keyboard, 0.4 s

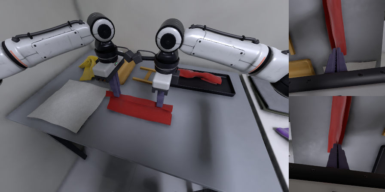R 63 372 296, 0 100 0, 29 0 96, 2. L -118 373 352, 0 100 -1, -30 -1 -95, 2. Base. Head 0 48. Camera 468, 0 74 67, 100 0 0

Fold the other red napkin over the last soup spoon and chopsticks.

R> d10 f23 w32 L> d10 f22 w32
